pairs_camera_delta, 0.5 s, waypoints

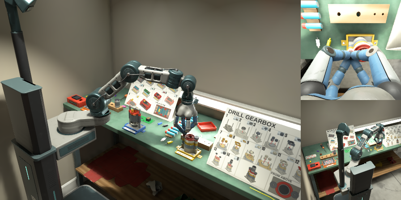R 181 159 1274, -1 91 41, 11 41 -90, 7, tips 0 -14 154, 13 0 154, 0 12 154, -13 0 154. Base. Camera 791, 1 -91 -41

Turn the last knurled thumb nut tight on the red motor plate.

position x=+1 y=+5 z=+3 rotation rx=-1.2 ry=+57.6 rz=+26.4 grip=-7 thumb thumb_x=+0 thumb_y=+2 thumb_z=-1 index index_x=-6 index_y=+0 index_z=-3 middle middle_x=+0 middle_y=-6 middle_z=-3 ring ring_x=+6 ring_y=+0 ring_z=-3 | base forward=+0 left=+0 turn_left=+0.0
